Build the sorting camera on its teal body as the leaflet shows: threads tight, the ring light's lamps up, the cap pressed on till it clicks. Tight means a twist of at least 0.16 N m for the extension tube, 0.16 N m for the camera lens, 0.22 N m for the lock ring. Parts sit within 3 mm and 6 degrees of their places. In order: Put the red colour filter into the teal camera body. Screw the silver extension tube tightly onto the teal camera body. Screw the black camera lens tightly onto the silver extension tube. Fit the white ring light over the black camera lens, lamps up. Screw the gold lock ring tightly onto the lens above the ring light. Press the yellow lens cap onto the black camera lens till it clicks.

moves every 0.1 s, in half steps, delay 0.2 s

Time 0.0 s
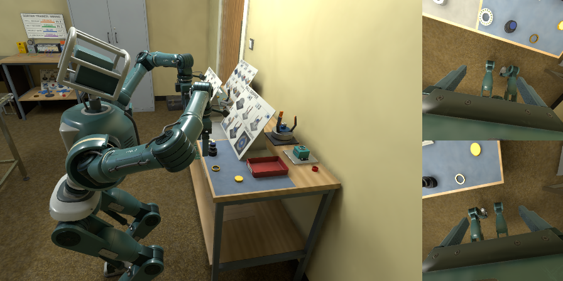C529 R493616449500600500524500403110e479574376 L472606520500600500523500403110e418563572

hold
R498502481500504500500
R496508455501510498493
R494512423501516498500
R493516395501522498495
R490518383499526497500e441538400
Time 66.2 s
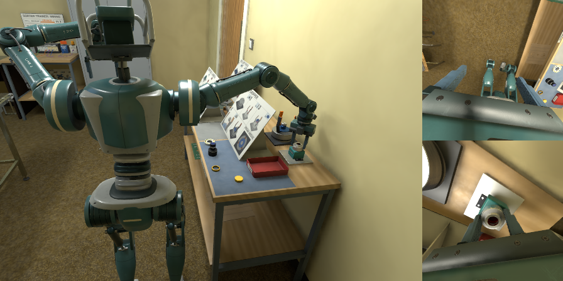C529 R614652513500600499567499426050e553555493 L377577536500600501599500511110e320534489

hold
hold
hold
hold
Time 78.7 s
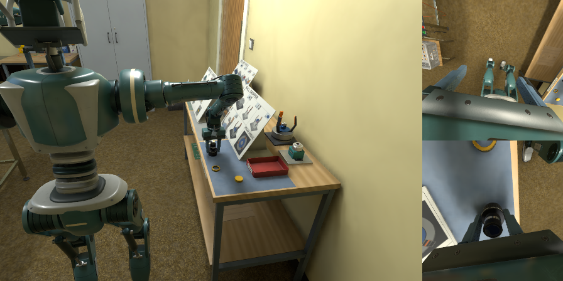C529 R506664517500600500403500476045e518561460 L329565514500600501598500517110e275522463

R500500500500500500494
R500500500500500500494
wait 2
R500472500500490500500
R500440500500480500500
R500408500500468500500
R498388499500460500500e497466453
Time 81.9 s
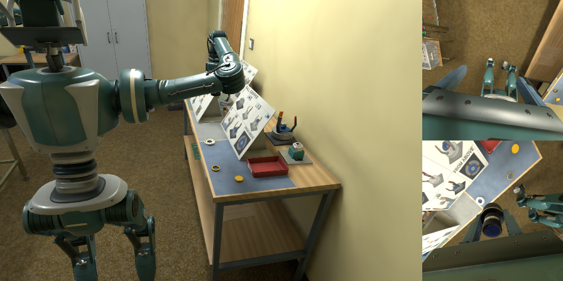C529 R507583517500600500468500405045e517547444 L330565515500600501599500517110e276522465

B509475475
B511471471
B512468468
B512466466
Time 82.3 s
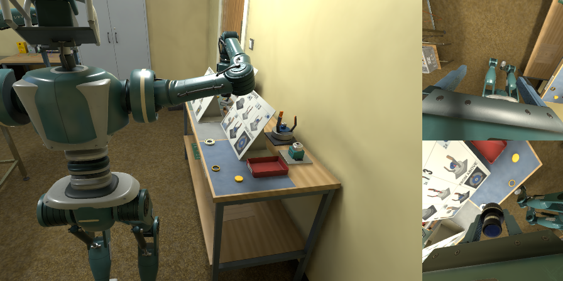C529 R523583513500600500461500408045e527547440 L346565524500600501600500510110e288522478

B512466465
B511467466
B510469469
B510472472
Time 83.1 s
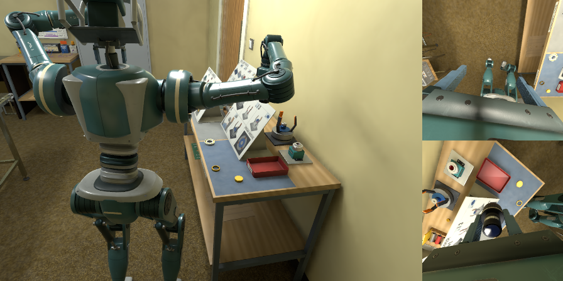C529 R561583500500600500445500416045e551547427 L389565542500600500600501491110e323522507

hold
hold
hold
hold
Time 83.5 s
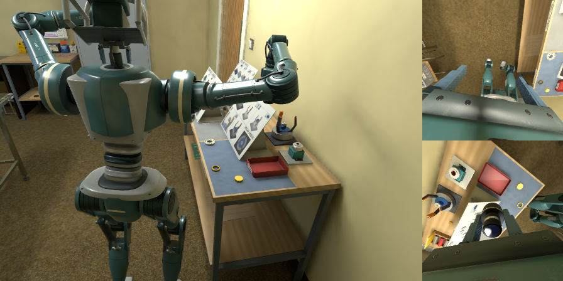C529 R562583499500600500444500417045e552547426 L390565543500600501600500491110e325522508

hold
hold
R525510506500490500500e499490506
R557522514500480500500e504492517
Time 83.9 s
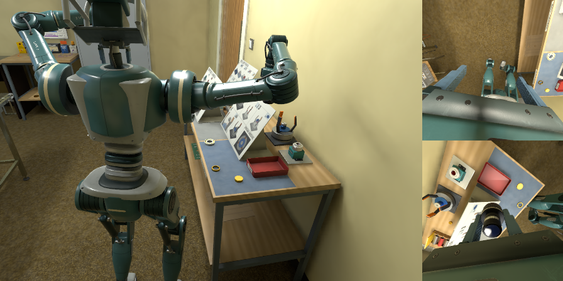C529 R562583499500600500444500417045e552547426 L391565543500600501600500491110e325522508

R584534520500472500500
R602544525500464498500
R609554526500458498500
R611560528500456498500
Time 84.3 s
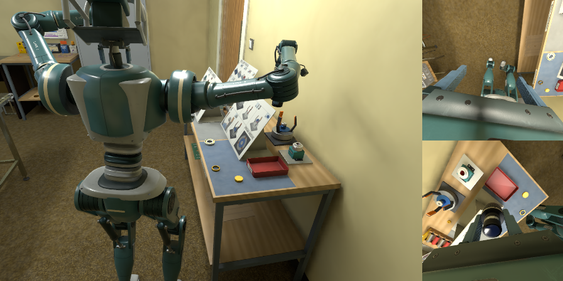C529 R579590503499600500463500407045e555550433 L391565543500600501600500491110e325522508

R607566527500456498500
R602576525500454498500
R590588521501452496500
R576600519500452498500
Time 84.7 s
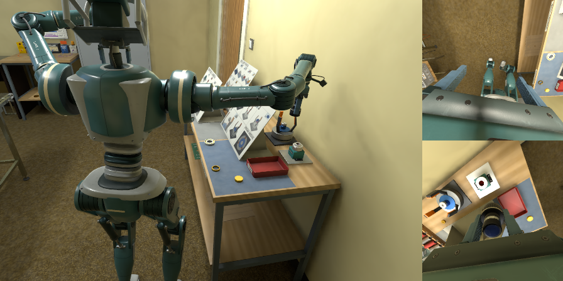C529 R603605508499600500496500400045e559565449 L391565543500600501600500491110e325522508

R556608516500454498500
R533610513501458496500
R518586505501468496500
R508558501500478498500
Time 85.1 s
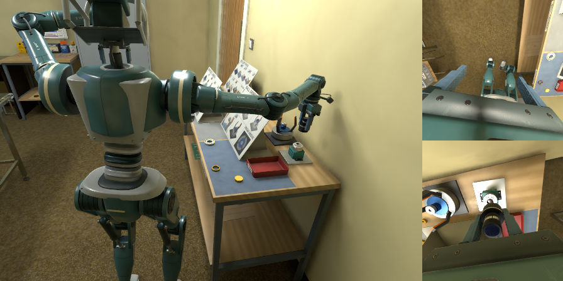C529 R615629512499600500529500404045e558579463 L391565543500600501600500491110e325522508

R502530500500488500500
R500512502
hold
hold
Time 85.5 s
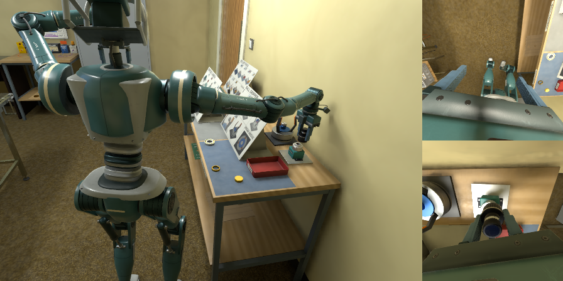C529 R616638512499600500540500408045e557581465 L391565543500600501600500491110e325522508

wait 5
R498498500
hold
hold
hold
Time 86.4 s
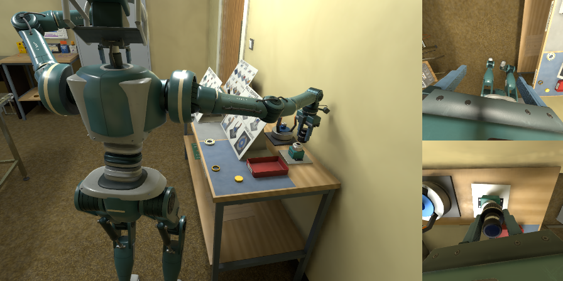C529 R615638512500600500539500408045e557581465 L391565543500600501600500491110e325522508

R489510505
R479522509
R483524506
R493518503
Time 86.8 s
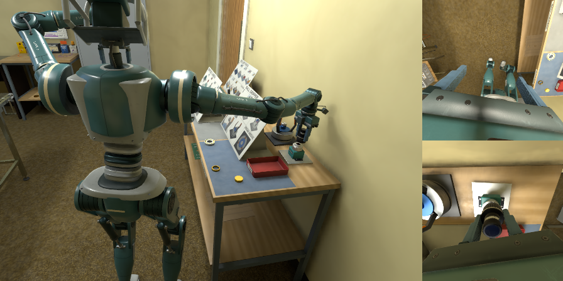C529 R613640513500600500539500408045e557582463 L391565543500600501600500491110e325522508

R498512502
R500508500500498498500
R500508500
R500510500500500500500
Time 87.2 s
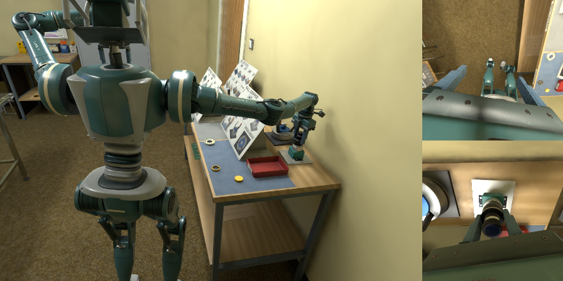C529 R612643513500600500540500408045e557583462 L391565543500600501600500491110e325522508

hold
hold
hold
R498502500500544502500
R498502500500588502500
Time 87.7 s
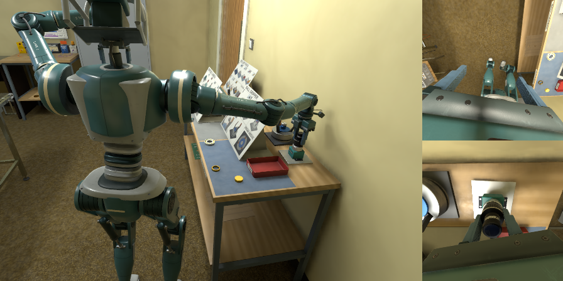C529 R612644513501600500540500408045e557583462 L391565543500600501600500491110e325522508

R498502500500602502500
R498502498500602502500
R498502498500602502500
R498502498502602502500
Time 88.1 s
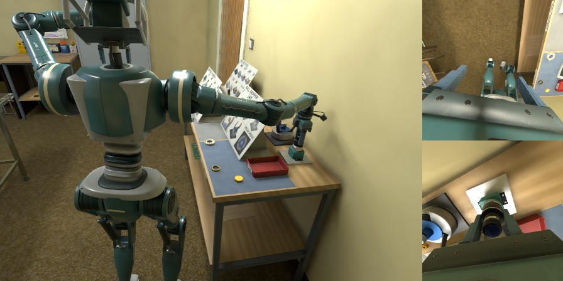C529 R612644513501600500480500402045e557584462 L391565543500600501600500491110e325522508

R498502498502604502500
R499502496502604502500
R497502495500604502500
R497502495500604502500
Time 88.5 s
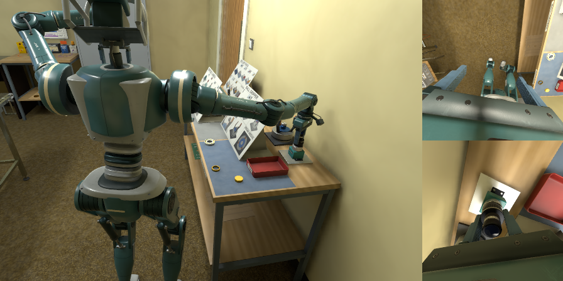C529 R613644514501600500417501445045e557584463 L391565543500600501600500491110e325522508

R497502495500602502500
R495502495500604502500
R495502495499602504500
R495502495499596504500
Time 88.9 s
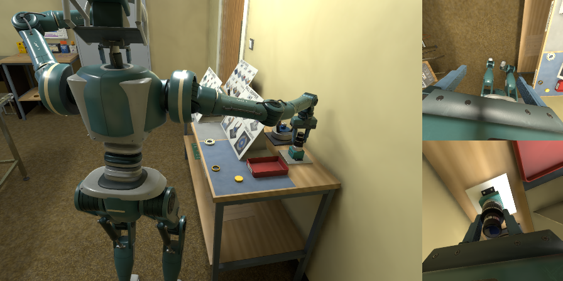C529 R613644514501600501402501520045e557584462 L391565543500600501600500491110e325522508

R493502495499562504500
hold
hold
hold
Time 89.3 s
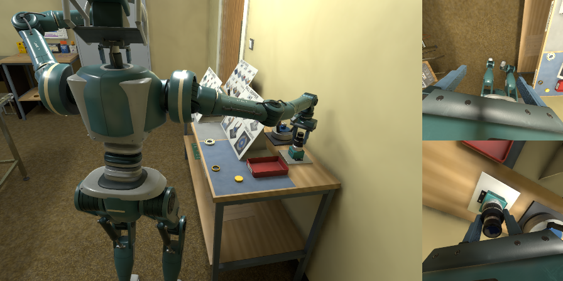C529 R613644514501600501428500569045e557584462 L391565543500600501600500491110e325522508

R493502495497500504510
hold
hold
hold
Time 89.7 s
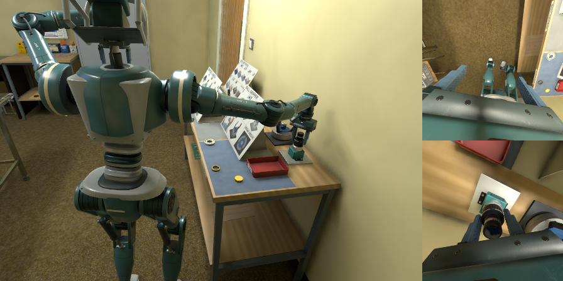C529 R612645513500600500428501570055e557584462 L391565543500600501600500491110e325522508

R500500502500474500500
R500498502500432500500
R500496500500402500500
R500498498500394500500
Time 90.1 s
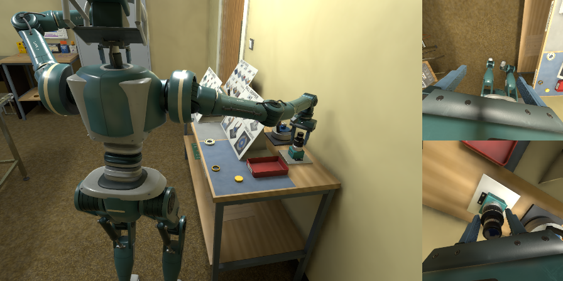C529 R612644513500600500413500550055e557584463 L391565543500600501600500491110e325522508

R500500500500392500500
R500500500500392500500
R500498500500394500500
R500498500500392500500
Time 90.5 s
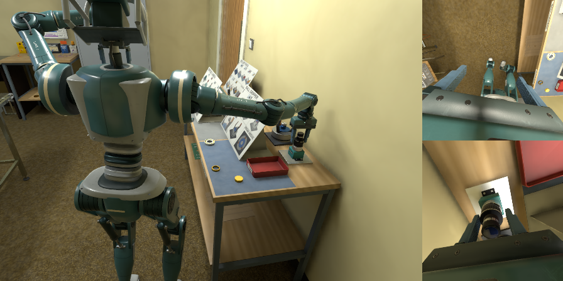C529 R612644513500600499404500472055e557583462 L391565543500600501600500491110e325522508

R500500500500392500500
R500500500500394500500
R502500500500392500500
R500500500500392500500
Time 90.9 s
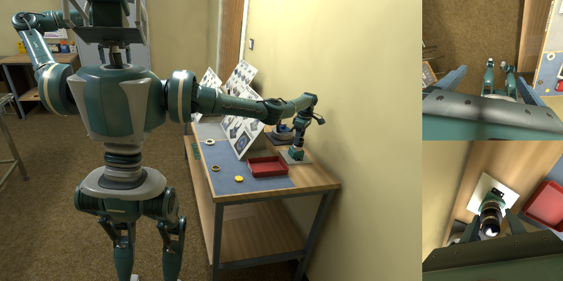C529 R612644513500600500455500411055e557583462 L391565543500600501600500491110e325522508

R500502500500394500500
R500500500500394498500
R500500500500418500494
R500500498500460500500
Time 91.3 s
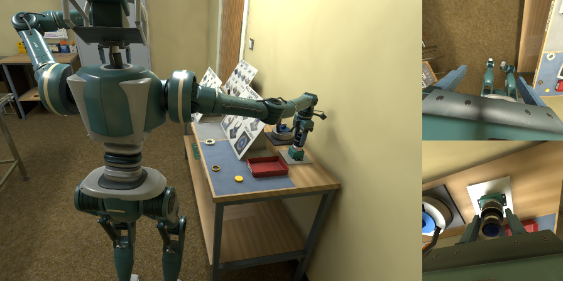C529 R612644513500600500534500406055e557582462 L391565543500600501600500491110e325522508

R500500500500490500494
hold
R500500500500502500494
hold
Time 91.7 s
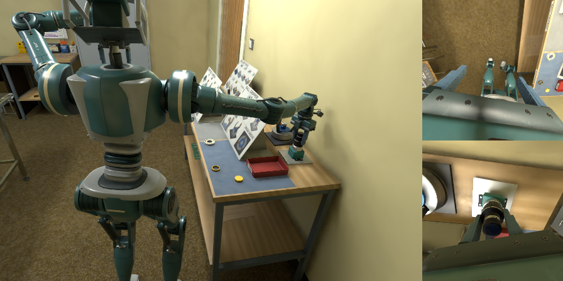C529 R612644513500600500550500414046e557582462 L391565543500600501600500491110e325522508

R500500500500500500494
hold
R500500500500524500500
R500500500500568500500
R500500500500598500500
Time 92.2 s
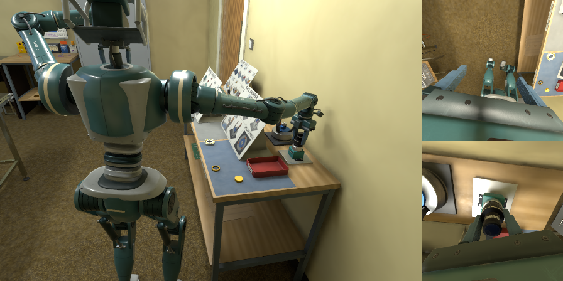C529 R612644513500600500548500412045e557582462 L391565543500600501600500491110e325522508

R500500500500606500500
R500500498500608500500
R500500498502606502500e498508500
R501500496502608502500
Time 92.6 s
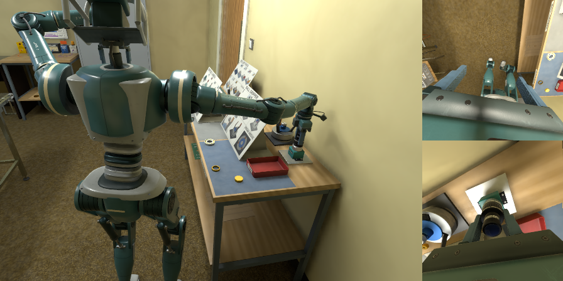C529 R612644514500600500478500402045e557582462 L391565543500600501600500491110e325522508

R501500496500606500500
R499500496500608500500
R499500494500608500500
R499500494500606502500
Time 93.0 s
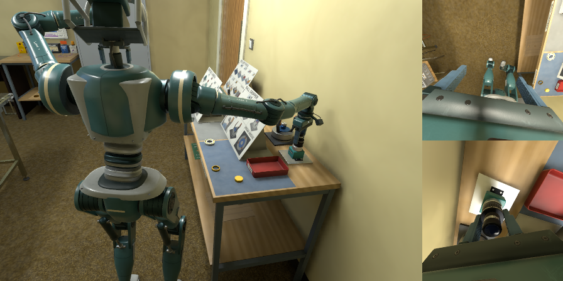C529 R612644514500600500414500449045e557583463 L391565543500600500600500491110e325522508

R497500493500606502500
R495498493498608502500
R495500493497608504500
R495498495499584504500
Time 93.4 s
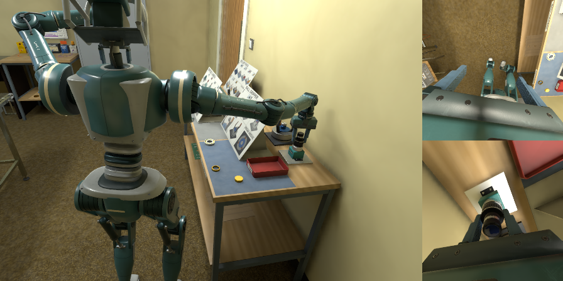C529 R613644514501600501404501528045e557583462 L391565543500600501600500491110e325522508

R495498495500538502500
hold
hold
R492498497499500504510
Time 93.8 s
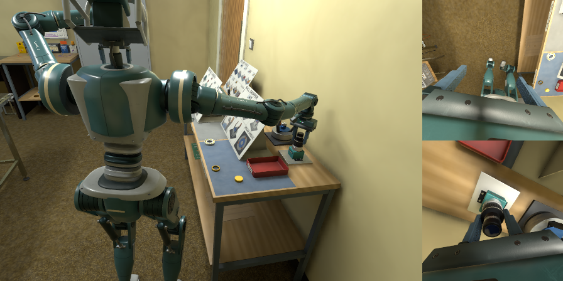C529 R613644514501600501428500569045e557583462 L391565543500600501600500491110e325522508

hold
hold
R500500498
R502502500500492500500
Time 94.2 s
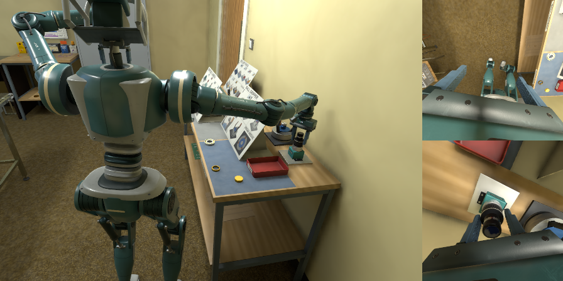C529 R612644513500600500428500570055e557583462 L391565542500600501600500491110e325522508

R500500500500454500500
R500500500500414500500
R500500500500396498500
R500500500500394498500
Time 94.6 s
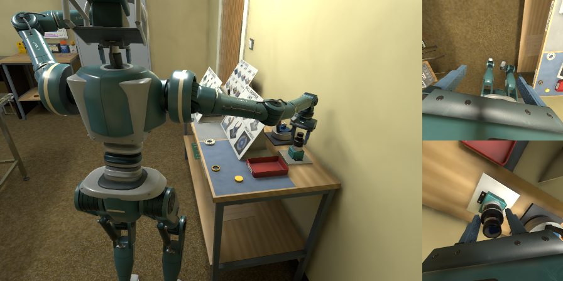C529 R612644513500600500413500550055e557583462 L391565543500600501600500491110e325522508

R500500500500392500500
R500500500500394500500
R500500500500394498500
R500500498498392498500
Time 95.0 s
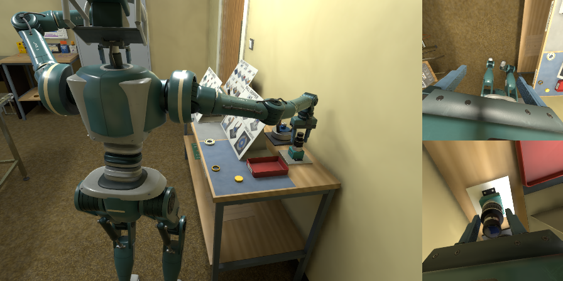C529 R612644513500600500404500471055e557583462 L391565543500600501600500491110e325522508

R498500500498392500500
R500500502500394500500
R500500500500392500500
R500500500500394500500
